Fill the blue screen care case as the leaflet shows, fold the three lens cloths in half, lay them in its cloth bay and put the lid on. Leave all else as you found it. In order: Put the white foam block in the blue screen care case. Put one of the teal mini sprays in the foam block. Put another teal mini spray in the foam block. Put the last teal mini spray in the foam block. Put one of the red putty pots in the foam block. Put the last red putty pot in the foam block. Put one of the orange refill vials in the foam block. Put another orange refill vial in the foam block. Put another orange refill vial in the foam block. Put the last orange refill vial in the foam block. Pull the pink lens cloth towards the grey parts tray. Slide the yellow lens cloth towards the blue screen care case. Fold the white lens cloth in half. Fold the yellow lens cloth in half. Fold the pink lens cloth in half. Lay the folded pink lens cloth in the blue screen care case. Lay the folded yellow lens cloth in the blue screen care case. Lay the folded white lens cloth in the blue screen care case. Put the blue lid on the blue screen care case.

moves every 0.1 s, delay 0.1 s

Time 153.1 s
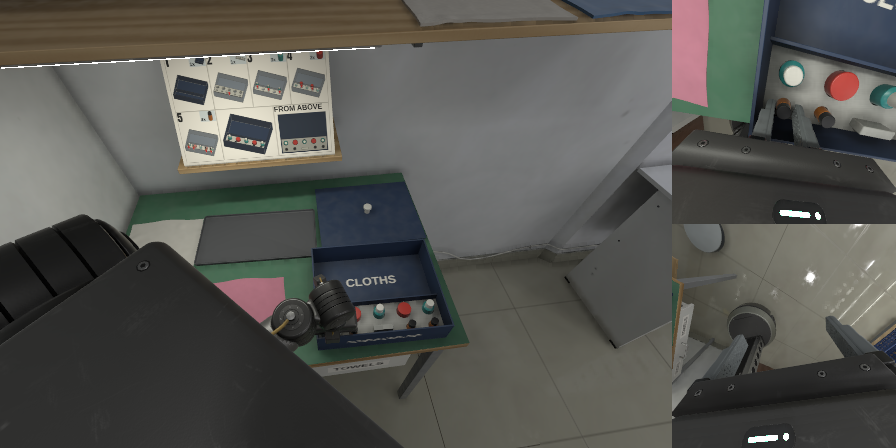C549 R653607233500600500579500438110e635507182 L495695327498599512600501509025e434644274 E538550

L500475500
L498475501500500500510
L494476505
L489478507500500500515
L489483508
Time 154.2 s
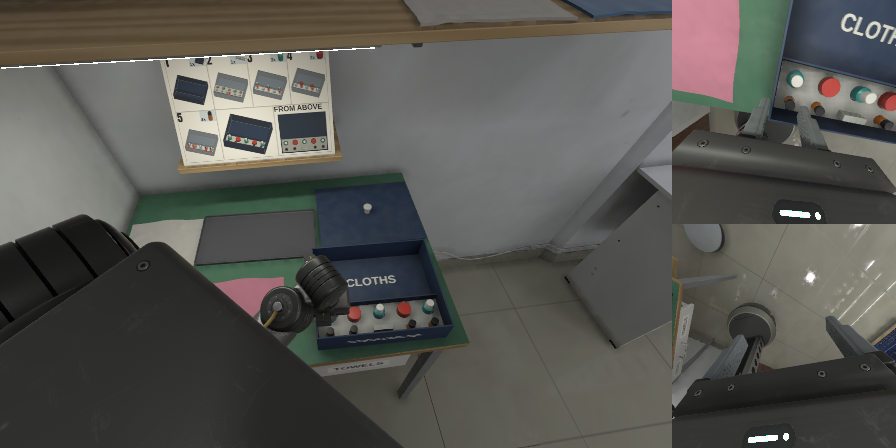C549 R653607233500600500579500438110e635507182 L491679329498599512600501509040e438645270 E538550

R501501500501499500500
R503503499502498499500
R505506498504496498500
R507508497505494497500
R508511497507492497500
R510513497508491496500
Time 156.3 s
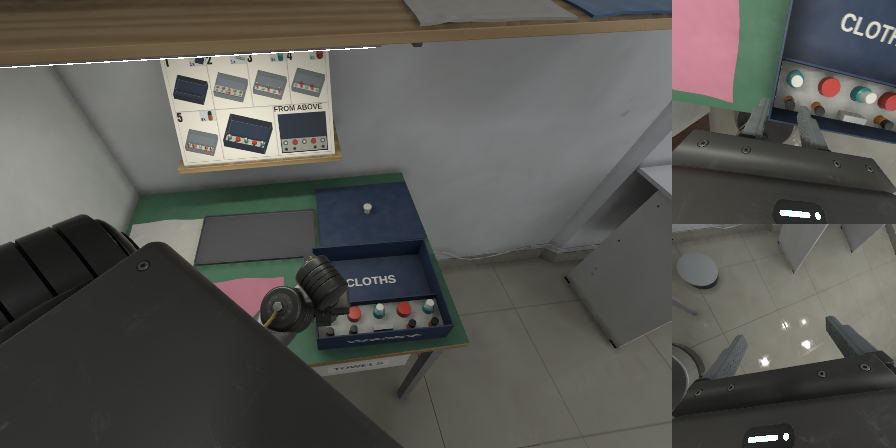C549 R665646230547576545587453487110e622576137 L491679329498599512600501509040e438645270 E538550

R475533508490498488500e460571507
R470533509488498491500e458568512
R465531512487498494500e456564519
R460530514486497497500e454561524
R457527517486497500500e455555528
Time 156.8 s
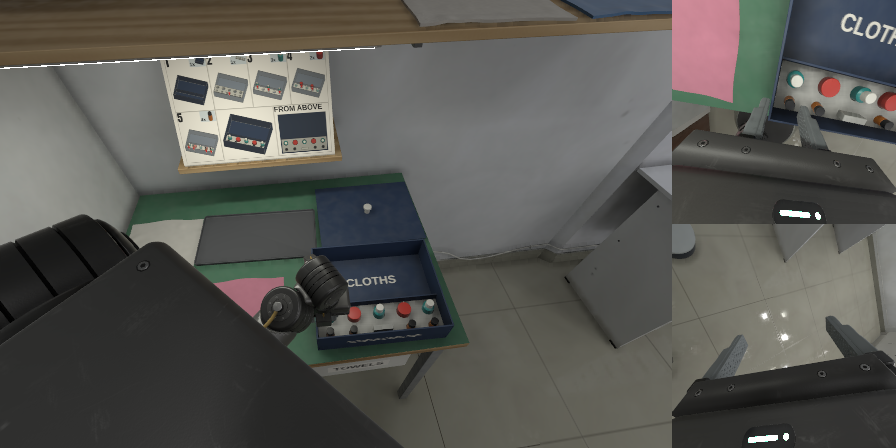C549 R651662234557575534580439500110e604608141 L491680329498599512600501509040e438645270 E538550

R453524519486495502500e455550532
R451520521486494505500e457544534
R449517522487492507500e458539535
R448513523488491508500e460532538
R449509522489490509500e464527536
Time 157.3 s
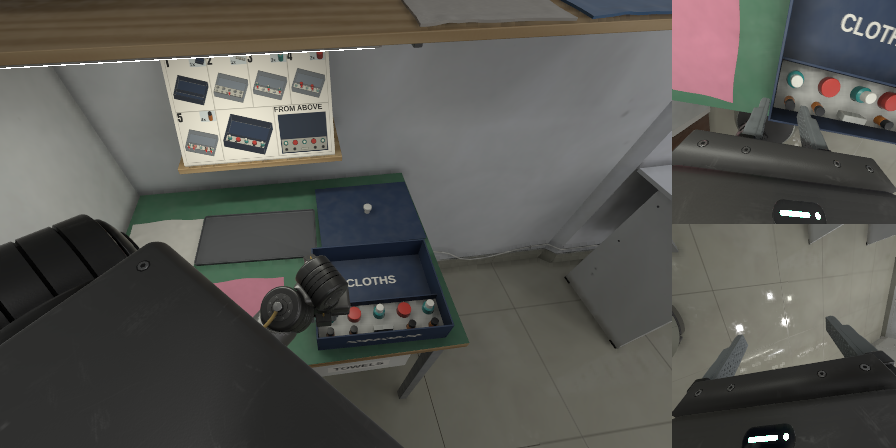C549 R629673243549584521582447521110e582631156 L491680329498599512600501509040e438645270 E538550

R451505523490490509500e466522536
R453504522491490510500e468519534
R457501521493490509500e471514532
R462499518494490509500e474511528
R467497516496491508500
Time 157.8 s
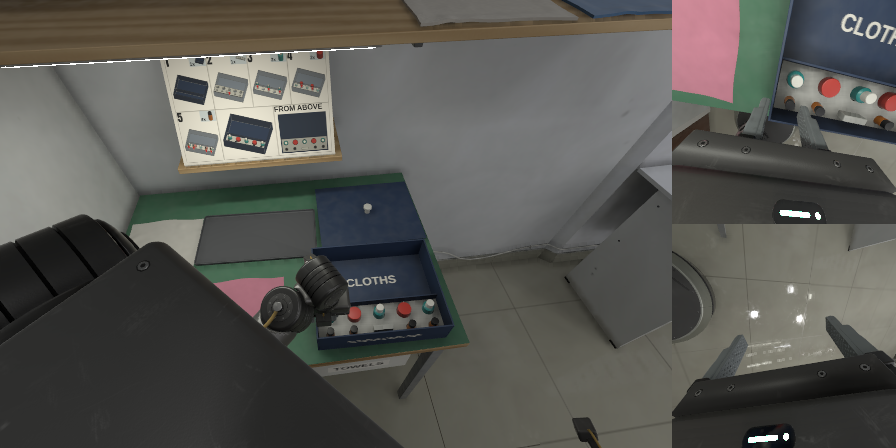C549 R607674254533593515584464541110e567642173 L491679329498599512600501509040e438645270 E538550

R472496513497492507500
R478496510498494505500
R484498507498496504500
R491499505499497502500
L500500500
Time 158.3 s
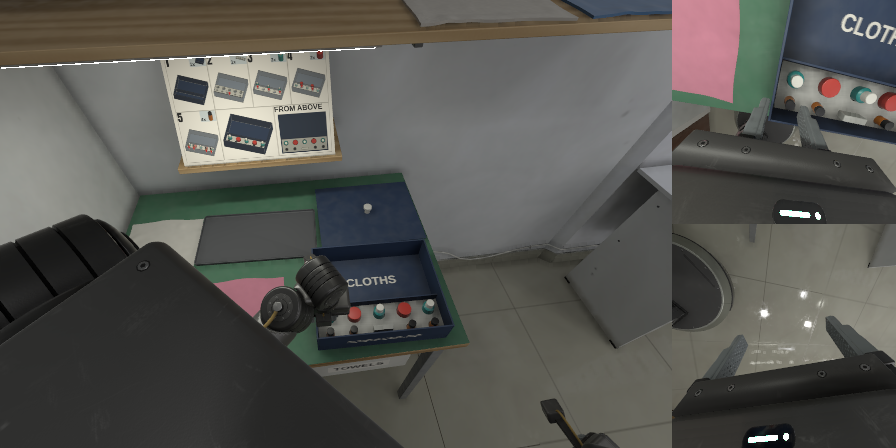C549 R596673259522596514582474551110e558644182 L491680329498599512600501509040e438645270 E538550

hold
hold
hold
B500500505
B500500513
B500500523
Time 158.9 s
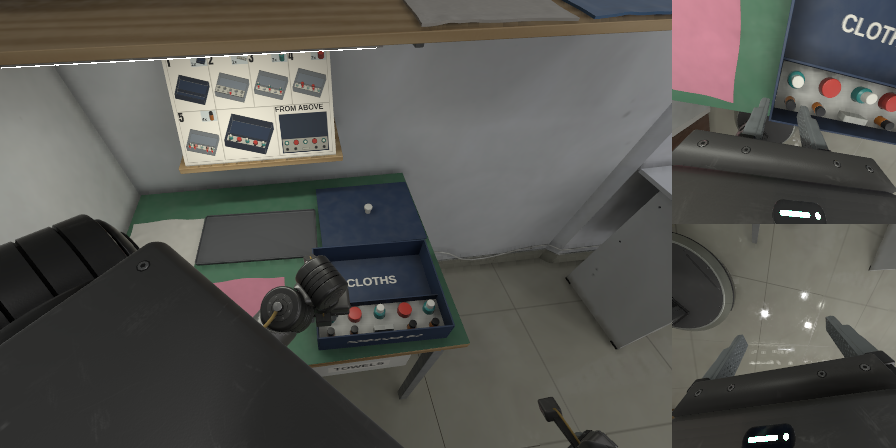C549 R595673260522597514581474552110e557645183 L491680329498599512600501509040e438645270 E538550

B500500532
L499500500 B500500541
R499500501 B500500549
L499500500 B500500558
B500500565
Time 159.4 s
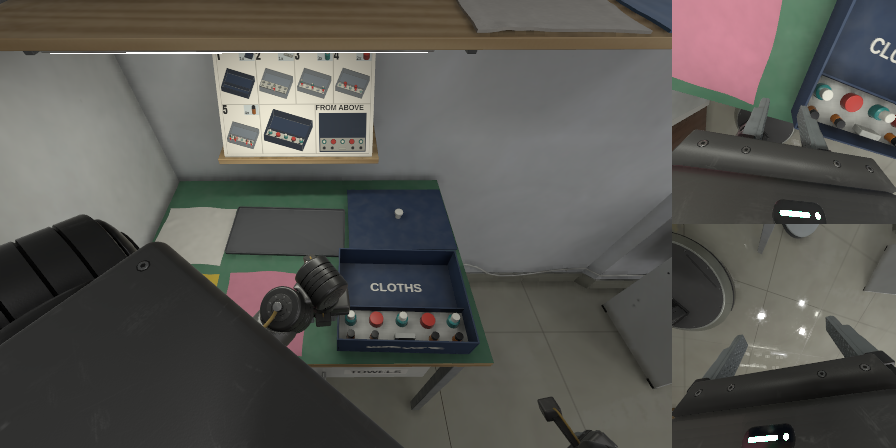C549 R595673260522597514581474552110e556645181 L490680329498599512600501509040e439645271 E538550

B500500570
L499500500 B500500575
B500500580
B500500584
L500500500500499500500 B500500585
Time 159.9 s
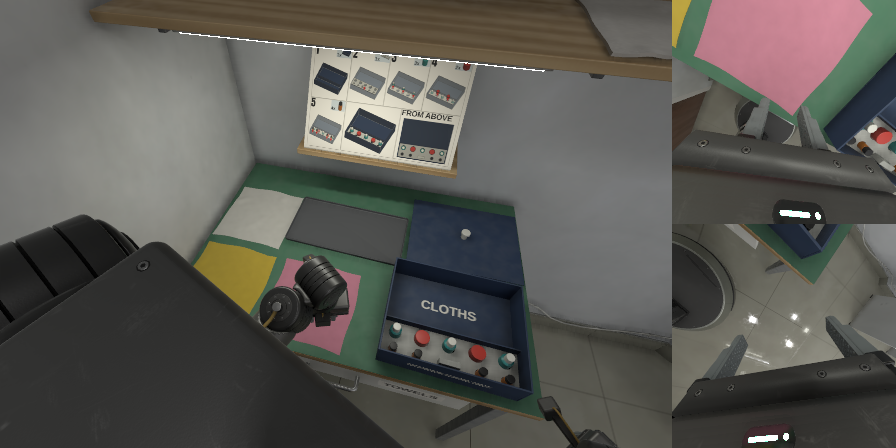C549 R595673260522597514581474552110e556645181 L490680329498599512600501509040e439645271 E538550

B500500587
B500500587
B500500586
B500500584
B500500580
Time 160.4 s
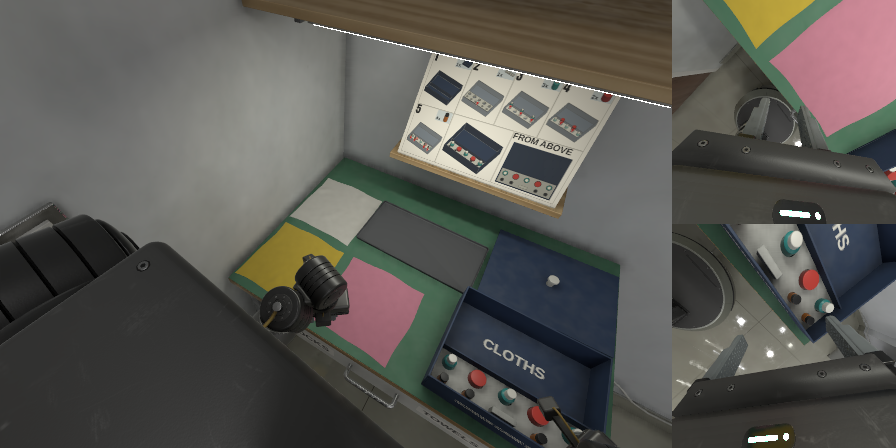C549 R595673260522597514581474552110e556645181 L490680329498599512600501510040e439645271 E538550

B500500575
B500500571
B500500565
B500500557
B500500550
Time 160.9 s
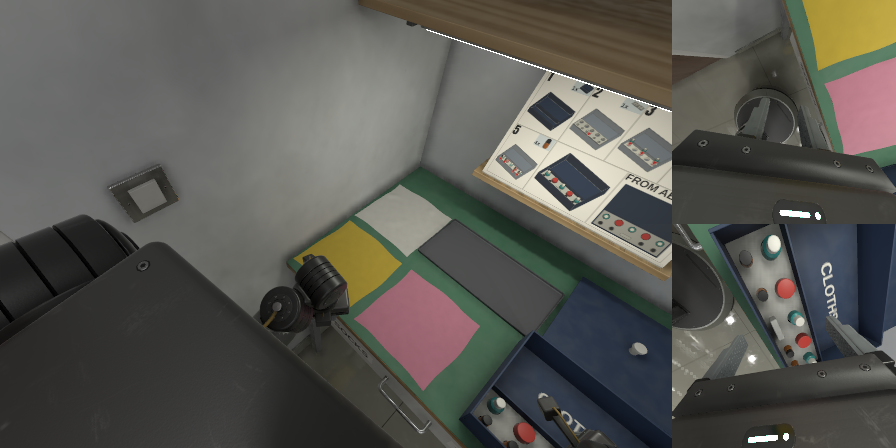C549 R595673260522597514581474552110e557645181 L490680329498599512600501510040e439645271 E538550

B500500542
B500500532
L501499500 B500500523
B500500514
R501500499 L501500500500501500500 B503500505
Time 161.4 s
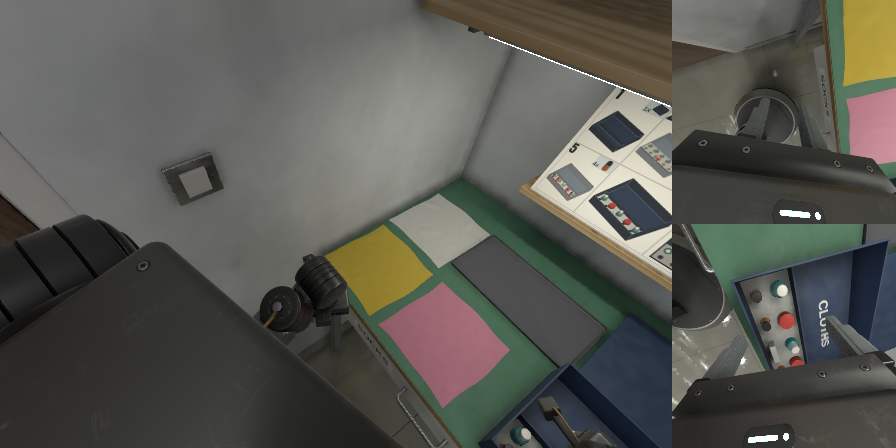C549 R595673260522597514581474552110e557645182 L490680329498599512600501510040e438645270 E538550

L501500500 B513500501
B529500501
R502501502 B544500503
B552500504
B553500505
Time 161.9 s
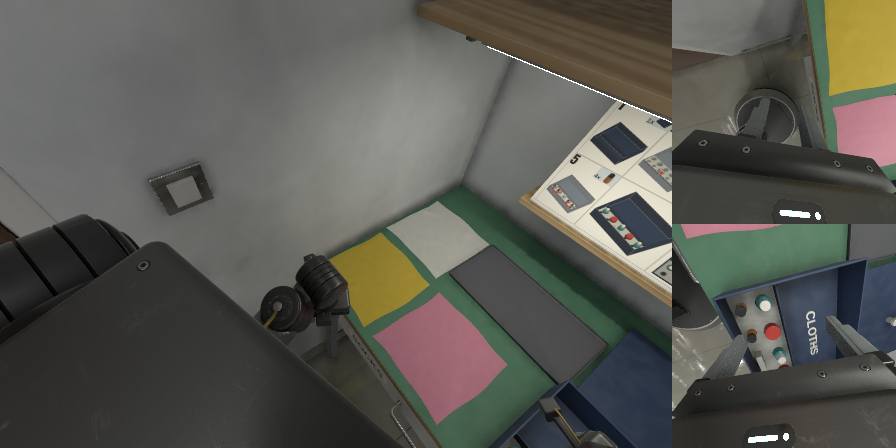C549 R595673260522596514581473552110e556645181 L491679330498599513600501509040e437645269 E538550

B545500504
B531500503
hold
hold
hold
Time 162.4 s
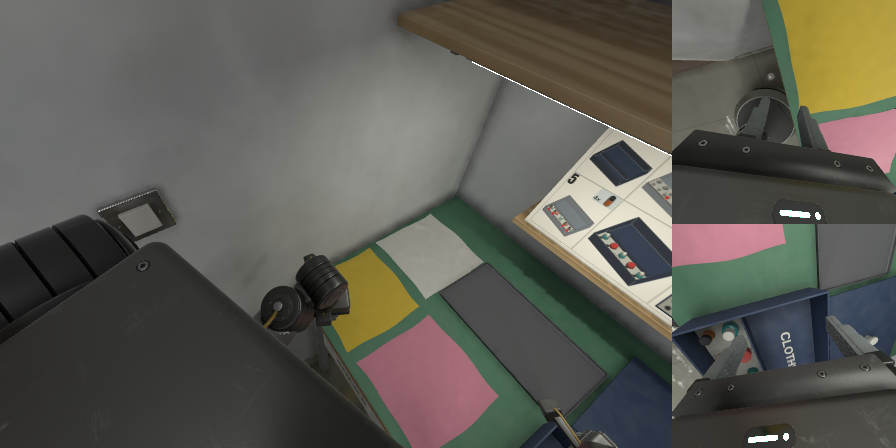C549 R595673259522597514581474552110e556645182 L490680329498599512600501509040e438645269 E538550

hold
hold
hold
E490502
E465509
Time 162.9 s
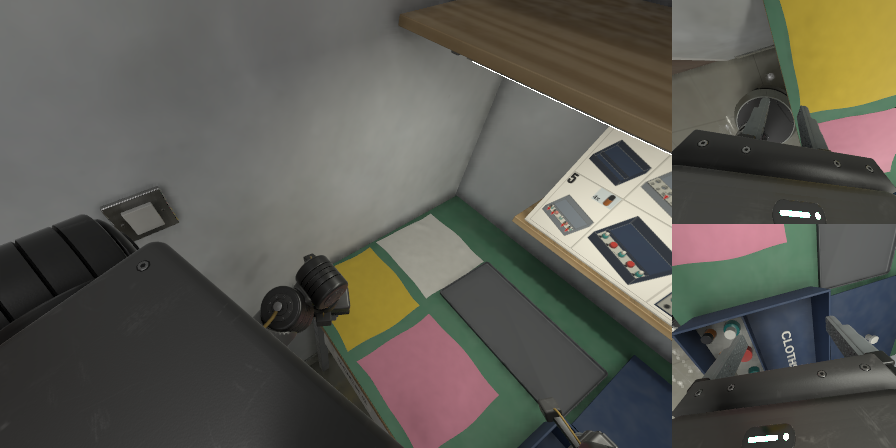C549 R595673259522597514581474552110e557645182 L490680329498599512600501509040e438645269 E538550

E431518
E400527
E383531
E386530
E410524
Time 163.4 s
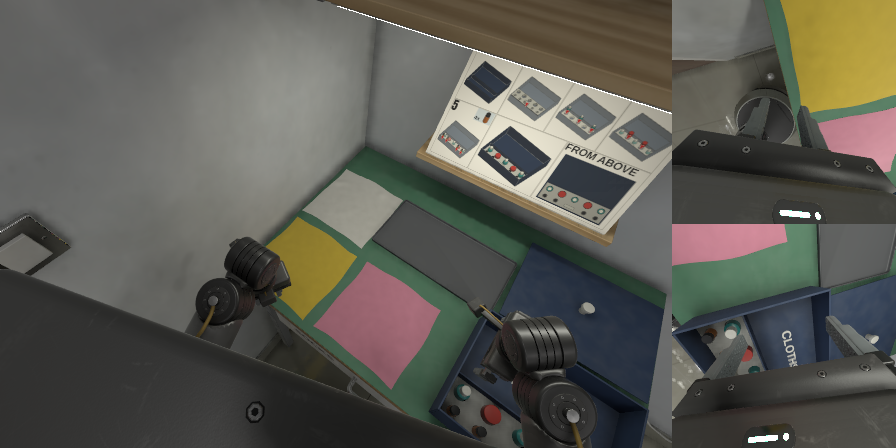C555 R576671297515597522554474580110e572643212 L452678320493599510588501548040e428643245 E515556

E445514
hold
hold
hold
hold
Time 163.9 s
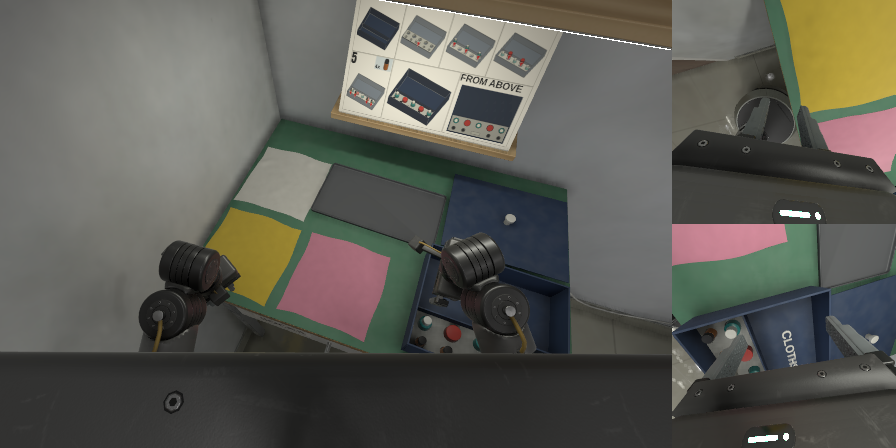C559 R558670316509597525532474591110e575642232 L432677307491599508573501568040e428642228 E500560

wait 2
R494501500499500500496 L505501502500498500500
R488502501498500501487 L511502505499496499504
R478504503497500501500 L518503510499492498500
R471506504496501502487 L524504514499490497508
R463508504495501502500 L531505517498487497500
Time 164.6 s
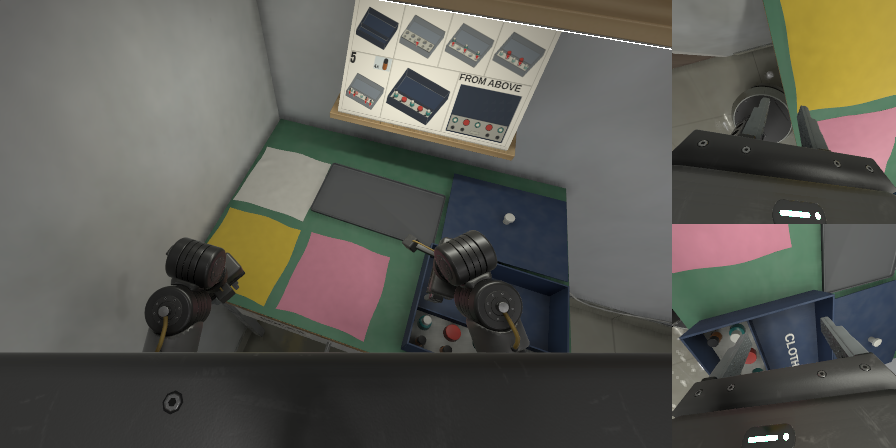C559 R554671317508597523532476592097e574642235 L436677309491599507570501572041e428642231 E500560

R459510504494501502489 L537507520498485497503
R457514503493500502500 L541510523498484497500
R460518502493500503495 L542512524498485496504
R465521499493500503500 L543514525499488496500
R471523497494500503496 L543515525499490497503
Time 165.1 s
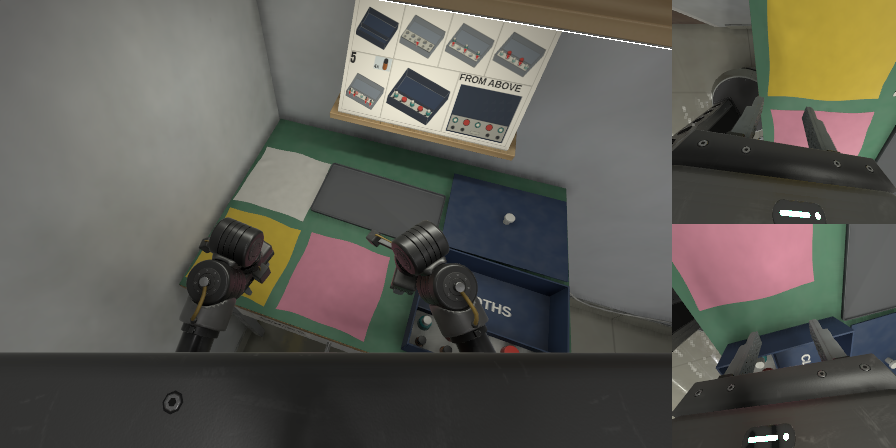C559 R535677318505599513534486593068e566643244 L453681318495600502551501586055e433643244 E500560

R476524496494500503500 L541517525499492498500
R478525496494500503496 L539517524499492497500
R483523496494500502500 L532517521500493497500
R486521497496500502500 L527516517500494498500
R491521497497500501500 L518517511500496499500
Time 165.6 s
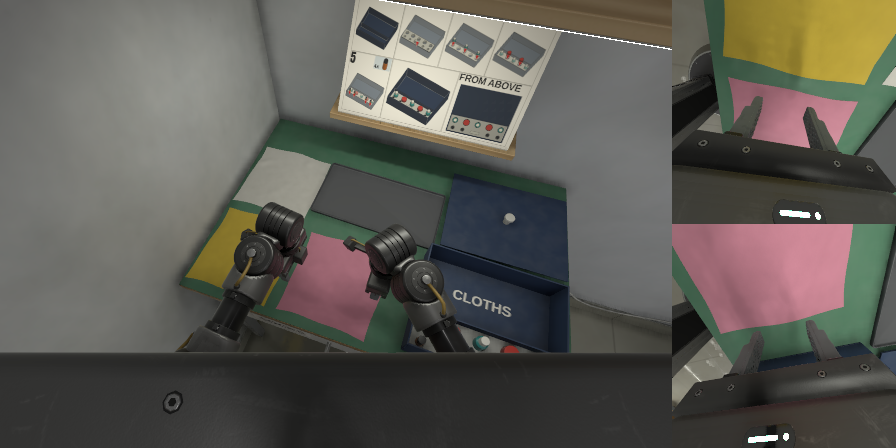C559 R524688317501600502534497594060e558642246 L471689329499600500538501593058e441641258 E500560

R494521498 L511518506500498499503
R497522499 L504520502
R499522500 L501521501
R499519500 L500520500
R500515500 L499516500
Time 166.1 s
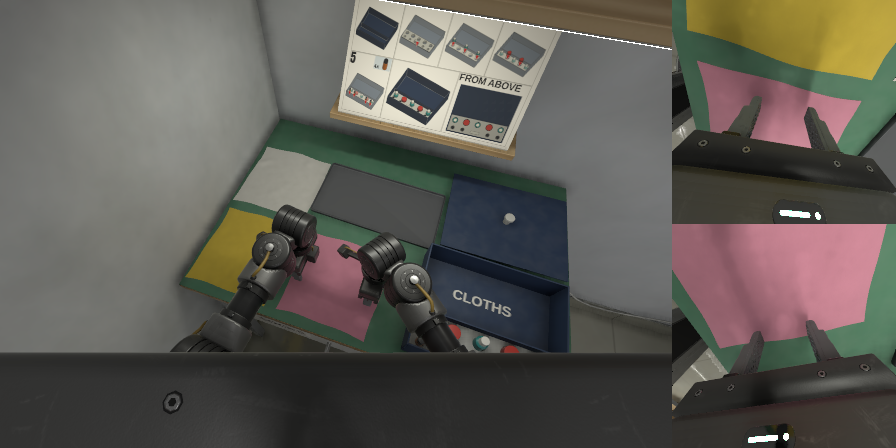C559 R521698316500600500534500594060e557642248 L477698333500600499534501594061e443639263 E500560

R500509500 L500509500
hold
L500500500
hold
hold
L500501500
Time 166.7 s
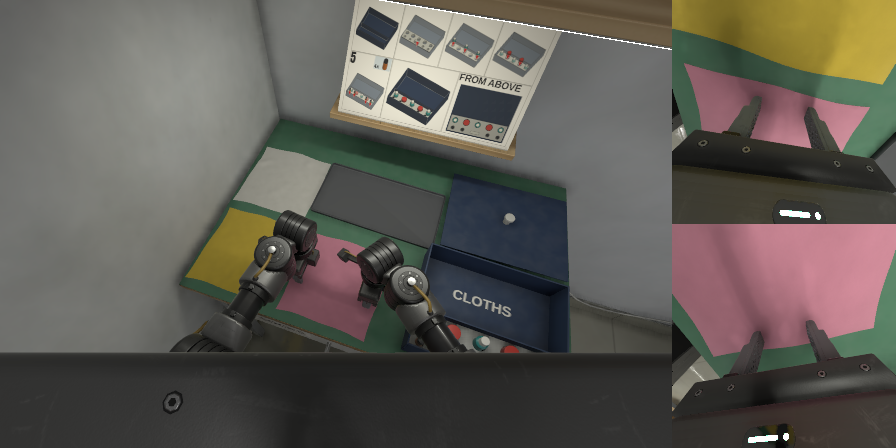C559 R521703316500600500534500594060e558642248 L476702333500600500534500594061e443639263 E500560

R500501500 L500502500
R500502500 L500503500
R500503500 L500502500
R500503500 L500502500
L500502500500500500497
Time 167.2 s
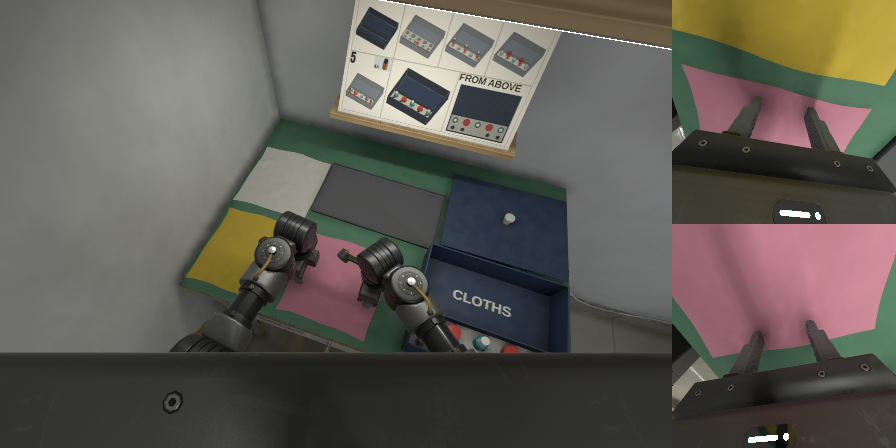C559 R521703316500600500534500594060e558642248 L476703333500600500534500594061e443639263 E500560

L500502500500500500496
R500502500 L500502500500500500509
hold
hold
hold
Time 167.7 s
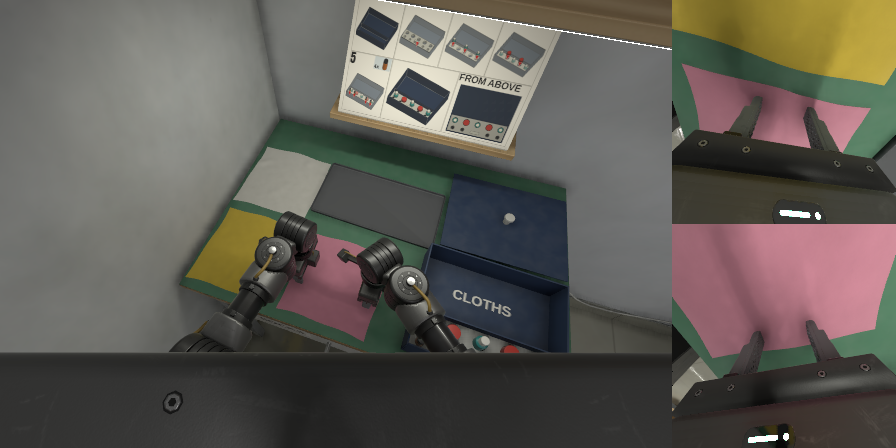C559 R521703316500600500534500594060e558642249 L476703333500600500534500594059e443639263 E500560

hold
R500502500500500500495 L500502500500500500495
hold
R500502500500500500495
hold
R500502500500500500497
hold
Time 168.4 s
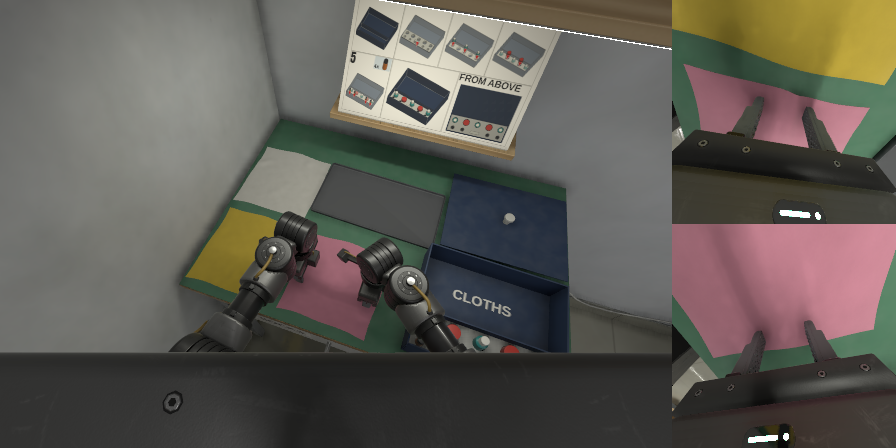C559 R521703316500600500534500594056e558642249 L477703333500600500534500594055e443639264 E500560

hold
hold
R501502500500500500495 L500502500500500500493
hold
hold
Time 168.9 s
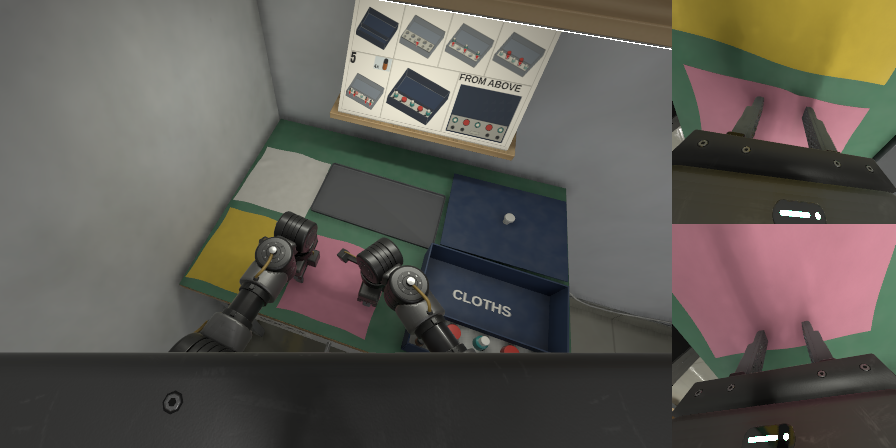C559 R521703316500600500534500594049e558642249 L477703333500600500534500594049e443639264 E500560

hold
R500502500500500500493 L500502500500500500494
hold
L499502500500500500497
hold
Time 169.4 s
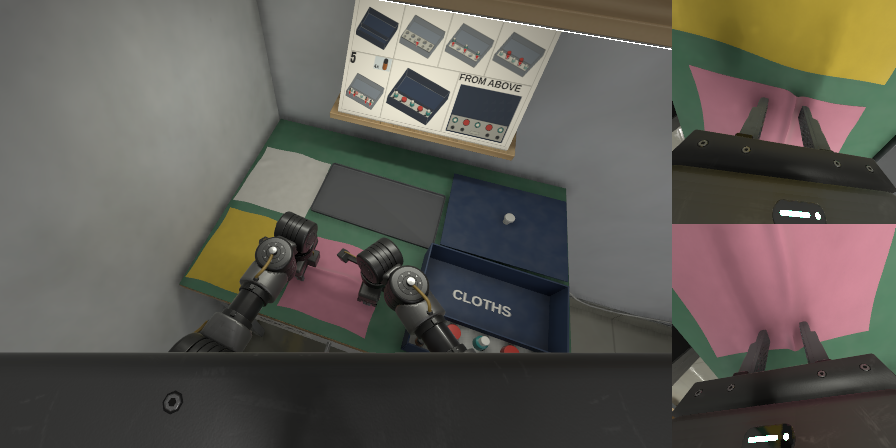C559 R521703316500600500534500594043e558642249 L477703333500600500534500594041e443639264 E500560

R500502500500500500493 L499502500500500500495
hold
hold
hold
R501502500500500500494 L500502500500500500493
hold
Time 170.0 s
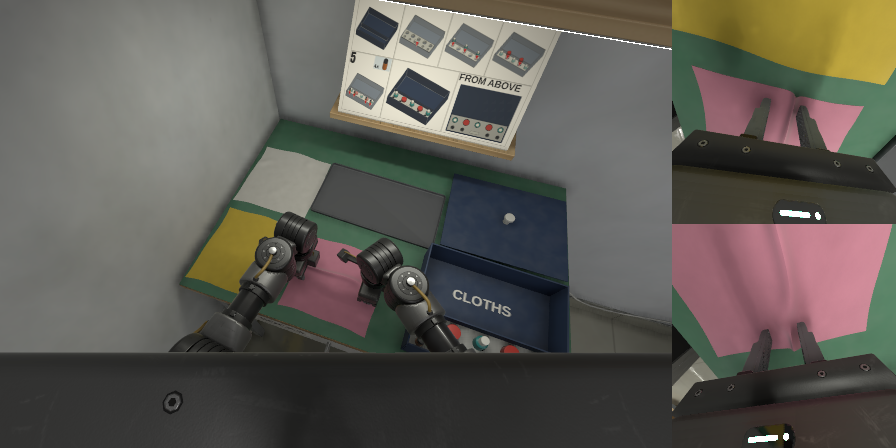C559 R521703316500600500534500594032e558642249 L476703333500600500534500594031e443639263 E500560

R501502500500500500497
hold
R500502500500500500495 L500502500499500500493
hold
hold
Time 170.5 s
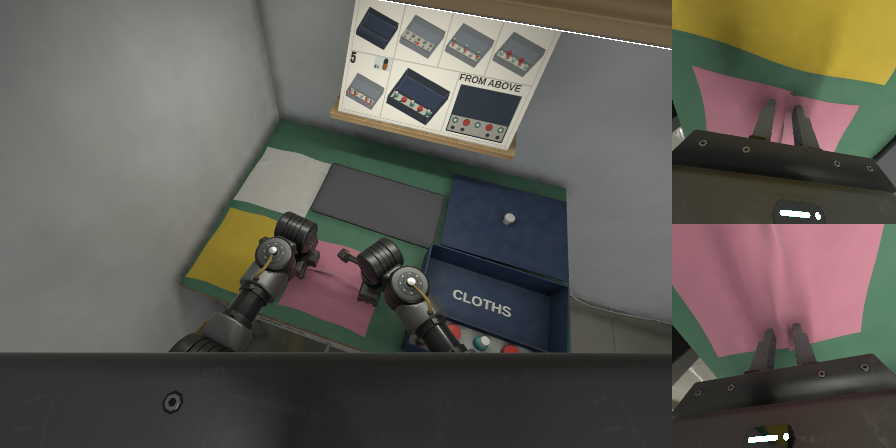C559 R521703317500600501534500594025e558642249 L477703333500600500535500594024e443639264 E500560

hold
R500502499500500500494 L499502500500500500494
hold
R501502499499500500497
hold
